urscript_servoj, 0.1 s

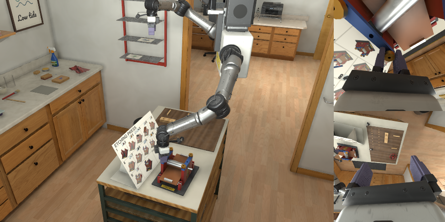R joints 122 21 -99 79 -62 98 -123, 544 -87 699, 0 0 -100, 0 -100 0, 94. L joints 32 67 -59 71 78 -61 -161, 425 598 155, 0 0 -100, -31 95 0, 23. Torso joints 748. Base. Camera 345 1841 1195, 4 -86 -50, -100 -5 1
servoj([2.1242, 0.3723, -1.7327, 1.3819, -1.0744, 1.7135, -2.1386]) # right
rq_move(0) # right
servoj([0.5530, 1.1754, -1.0255, 1.2382, 1.3597, -1.0644, -2.8132]) # left
rq_move(192) # left
set_torso([0.748])
set_base([0.000, 0.000, 0.0000])

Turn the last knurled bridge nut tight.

servoj([0.5551, 1.1733, -1.0292, 1.2389, 1.3492, -1.0659, -2.8251]) # left
rq_move(151) # left
set_base([0.000, 0.000, 0.0002])
